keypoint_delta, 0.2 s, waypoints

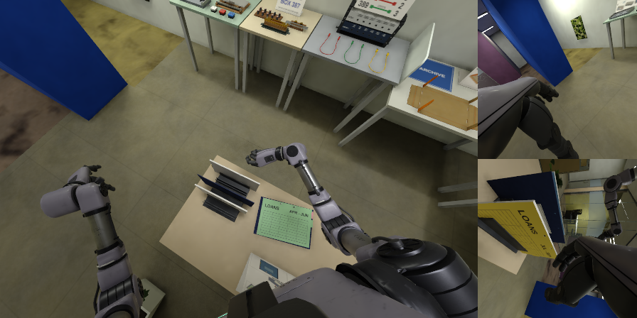R 74 766 319, -51 63 59, -75 0 -66, 40, tips 15 19 125, 23 74 126, 5 74 125, -11 40 66, -27 38 60. L -556 654 168, 0 99 15, 70 10 -71, 96, tips 15 12 123, 26 -105 124, 5 -106 125, -16 -106 122, -40 -102 103. Base. Camera 1820, 0 93 36, 100 0 0

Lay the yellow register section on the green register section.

R500500500504499503497499497t500500500i500501500m500500500r500500500l500500500 L500500500t500500500i500500500m500500500 B475473550
